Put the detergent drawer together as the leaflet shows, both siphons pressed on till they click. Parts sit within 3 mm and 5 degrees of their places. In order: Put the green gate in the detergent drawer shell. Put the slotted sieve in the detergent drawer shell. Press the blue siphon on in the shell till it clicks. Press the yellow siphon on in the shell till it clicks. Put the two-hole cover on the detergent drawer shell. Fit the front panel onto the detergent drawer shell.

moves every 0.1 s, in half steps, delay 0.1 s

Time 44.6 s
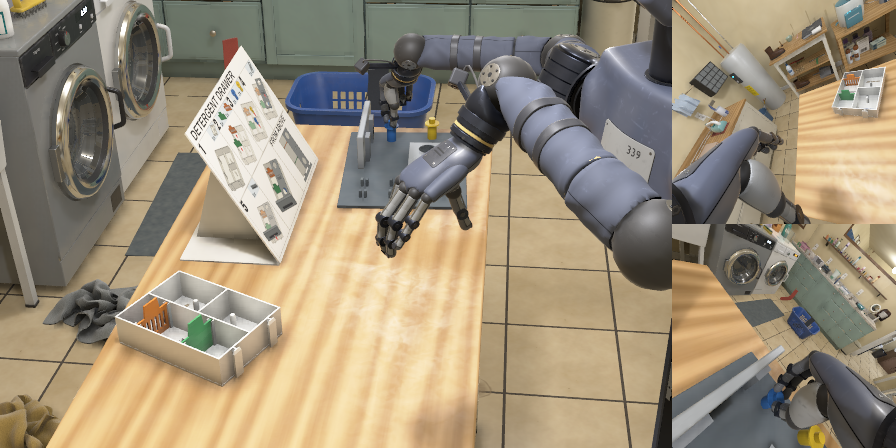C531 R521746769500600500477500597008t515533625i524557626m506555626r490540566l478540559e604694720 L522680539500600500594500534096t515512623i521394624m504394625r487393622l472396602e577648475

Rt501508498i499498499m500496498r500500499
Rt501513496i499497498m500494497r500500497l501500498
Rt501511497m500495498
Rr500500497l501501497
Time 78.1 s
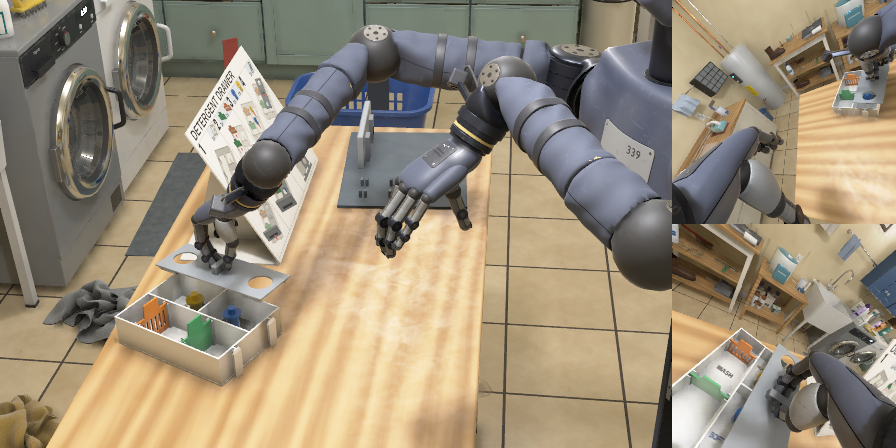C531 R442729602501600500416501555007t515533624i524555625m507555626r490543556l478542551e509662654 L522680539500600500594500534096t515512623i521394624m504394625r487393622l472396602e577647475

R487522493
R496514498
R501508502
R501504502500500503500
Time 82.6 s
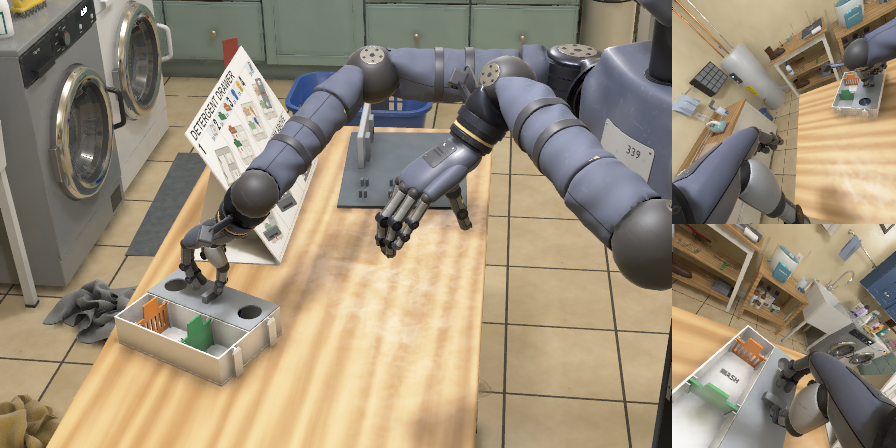C531 R437739601500600503416498554024t515527624i524566625m506567625r490540566l478539558e508668647 L522680539500600500594500534096t515512623i521394624m504394625r487393622l472396602e577648475

R501480502
R506464508
R521460534500496500500
R539466564499494498500
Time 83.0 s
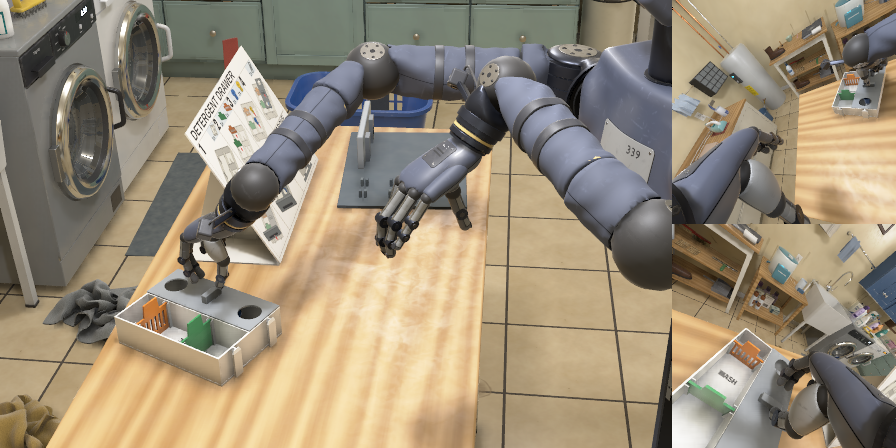C531 R437735602500600503416498554031t515524624i524570625m506570625r490540566l478539559e508666648 L522680539500600500594500534096t515512623i521394624m504394625r487393622l472396602e577648475

R550478585499494498500
R556488593499492498500e534478610
R558494594500492500500
R558496592500492500500
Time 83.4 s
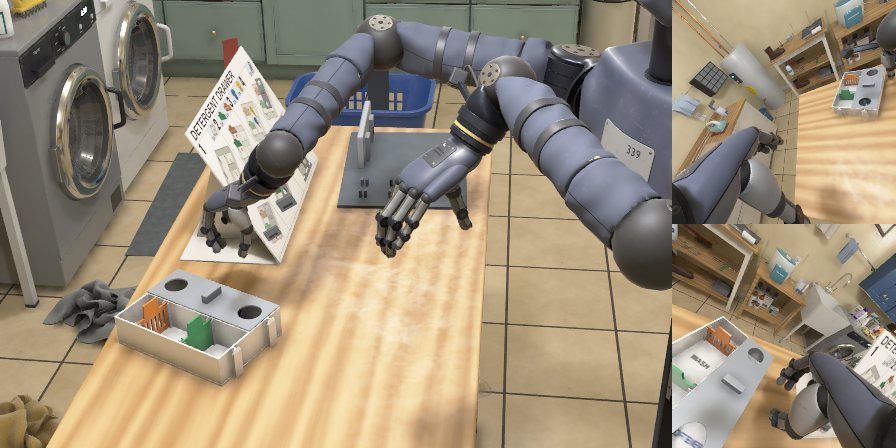C531 R447730618500600502413498550032t515523624i524570625m506571625r490540566l478539559e513661669 L522680540500600500594500534096t515512623i521394624m504394625r487393622l472396602e577648475

R556496593499492498500
R556494593499492498500
R556496596500492497500
R555496594502492499500e581512589
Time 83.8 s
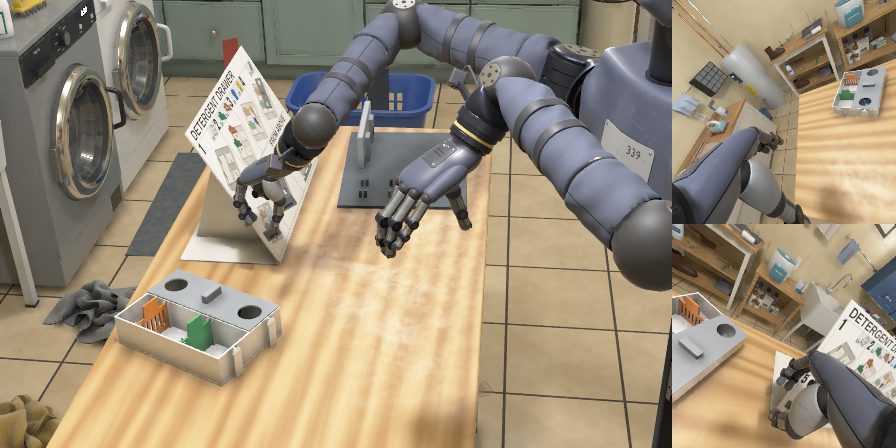C531 R460729638499600502410498545032t515523624i524570625m506571625r490540566l478539559e526662692 L522680539500600500594500534096t515512623i521394624m504394625r487393622l472396602e577648475

R552496594500492500500
R552494594499492498500
R550494598500492497500
R548496599500492500500
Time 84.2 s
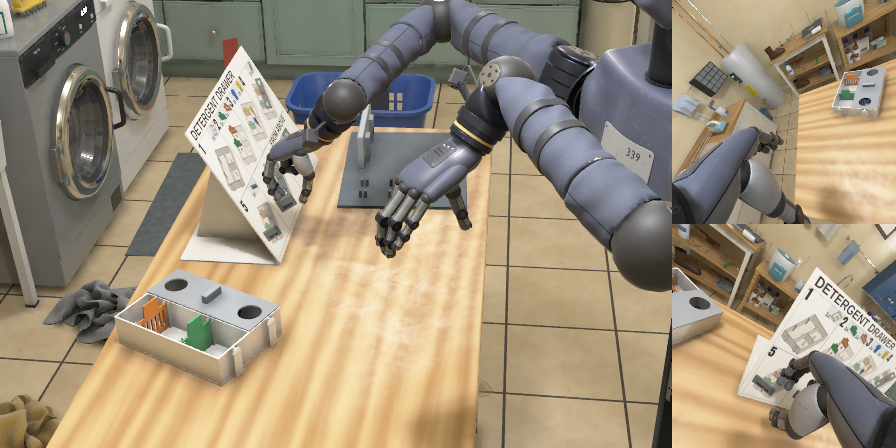C531 R471728658499600501408499539032t515523624i524570625m506571625r490540566l478539559e545667710 L522680539500600500594500534096t515512623i521394624m504394625r487393622l472396602e577648475

R546496599500492500500
R543494598500492500500
R541494599500490500500
R538496602500492500500
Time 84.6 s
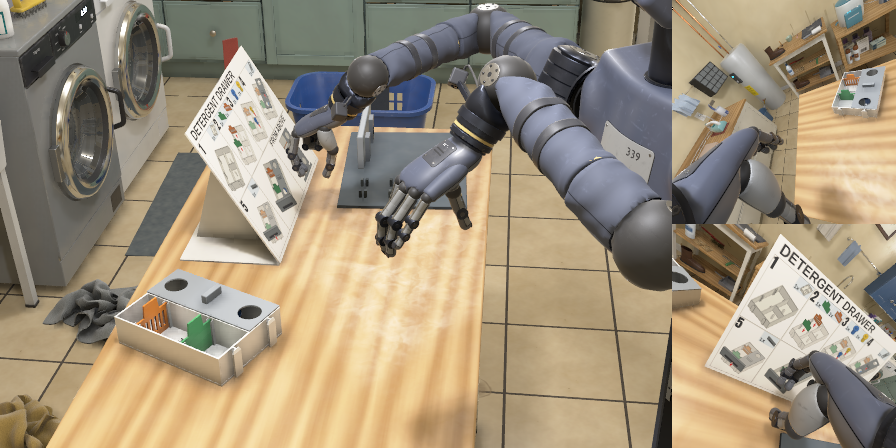C531 R481727679499600501406499533032t515523624i524570625m506571625r490540566l478539559e569679721 L522680540500600500594500534096t515512623i521394624m504394625r487393622l472396602e577648475

R536496603500492497500
R536496603500492497500
R534494603500492500500
R532494604500492500500e561524494
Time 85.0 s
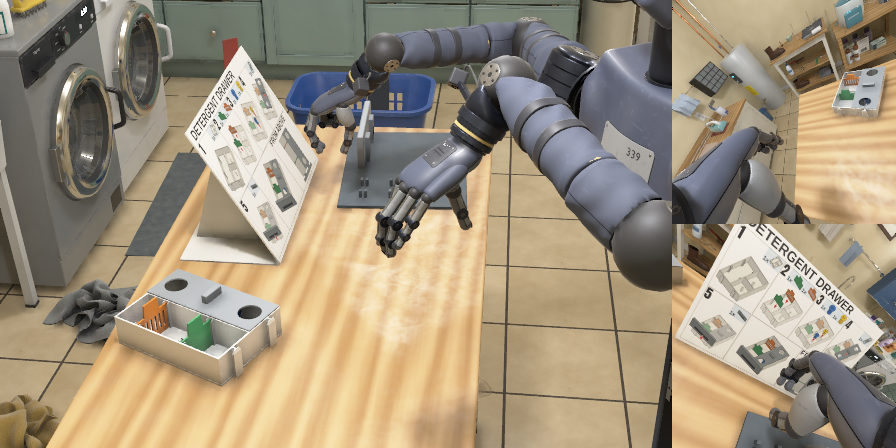C531 R490726701500600501404500527032t515523624i524570625m506571625r490540566l478539559e589686723 L522680540500600500594500534096t515512623i521394624m504394625r487393622l472396602e577648475

R530494605500492500500e547522492
R528496605500492500500e535514493
R528496605500492500500e525506496
R528494605500492500500e518506497
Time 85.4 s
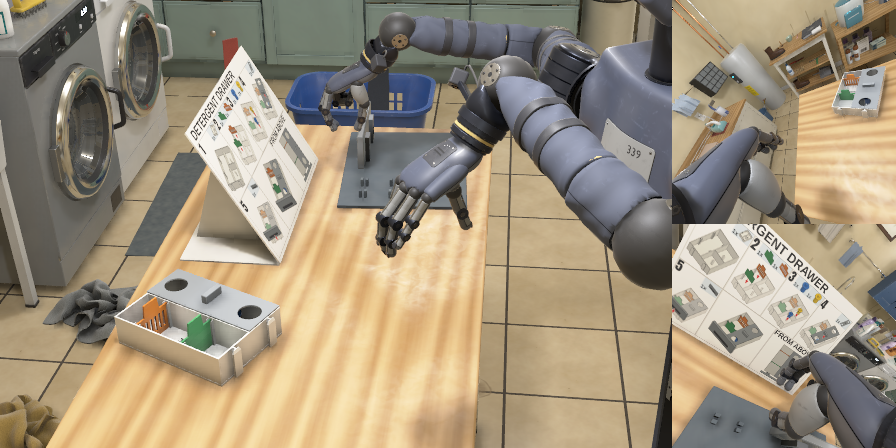C531 R497725723500600500402500521032t515523624i524570625m506571625r490540566l478539559e599690721 L522680540500600500594500534096t515512623i521394624m504394625r487393622l472396602e577648475

R528494605500492500500e509504498
R528496602500490500500e497504500
R526504599502490499500e490502500
R523512589502492499500
